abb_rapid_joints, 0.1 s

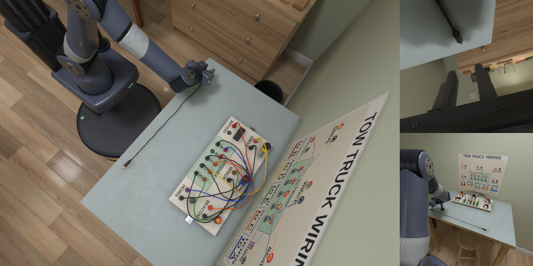R joints -18 36 97 73 54 59, 463 311 72, 2 82 -57, -100 3 0, 28. Torso joints 384. Base. Camera 708 -175 831, -13 29 -95, 80 59 7
MoveAbsJ [-17.9,36.2,96.7,73.2,53.8,58.6], vmax, fine, tool0;
g_MoveTo 28.3;
Set_torso [384.5];
Set_base [0.0,0.0,0.0];

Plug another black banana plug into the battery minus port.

MoveAbsJ [-17.7,39.3,97.3,76.4,53.2,54.4], vmax, fine, tool0;
